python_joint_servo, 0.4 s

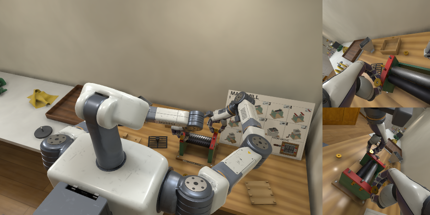R joints 74 27 -72 45 109 -82 -83, 656 -188 875, -1 0 -100, -11 99 0, 18, tips 15 30 124, 23 64 125, 6 63 125, -10 40 61, -21 40 55. L joints 76 -2 -90 77 49 -113 130, 550 -41 875, 0 0 -100, -56 -83 0, 18, tips 15 -30 124, 24 -63 125, 6 -63 125, -10 -40 60, -21 -41 54. Torso joints 670. Base. Camera -289 -301 1780, 71 31 -63, 38 -92 -3
right.servo_j([1.294, 0.468, -1.258, 0.784, 1.909, -1.433, -1.454])
right.gripper.move(0.018)
right.move_thumb(0.015, 0.030, 0.124)
right.move_index(0.023, 0.064, 0.125)
right.move_middle(0.006, 0.063, 0.125)
right.move_ring(-0.010, 0.040, 0.061)
right.move_little(-0.021, 0.040, 0.055)
left.servo_j([1.329, -0.038, -1.570, 1.336, 0.853, -1.965, 2.270])
left.gripper.move(0.018)
left.move_thumb(0.015, -0.030, 0.124)
left.move_index(0.024, -0.063, 0.125)
left.move_middle(0.006, -0.063, 0.125)
left.move_ring(-0.010, -0.040, 0.060)
left.move_little(-0.021, -0.041, 0.054)
torso.move(0.670)
base.move(0.000, 0.000, 0.000)

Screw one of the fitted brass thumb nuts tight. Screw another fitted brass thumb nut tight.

right.servo_j([1.252, 0.591, -1.258, 1.023, 1.848, -1.217, -1.113])
right.gripper.move(0.004)
right.move_thumb(0.016, 0.043, 0.120)
right.move_index(0.023, 0.058, 0.123)
right.move_middle(0.006, 0.056, 0.123)
right.move_ring(-0.010, 0.041, 0.057)
right.move_little(-0.021, 0.041, 0.052)
left.servo_j([1.404, 0.040, -1.671, 1.482, 0.869, -1.801, 2.121])
left.gripper.move(0.003)
left.move_thumb(0.016, -0.044, 0.120)
left.move_index(0.023, -0.056, 0.123)
left.move_middle(0.006, -0.056, 0.122)
left.move_ring(-0.011, -0.042, 0.056)
left.move_little(-0.021, -0.041, 0.051)
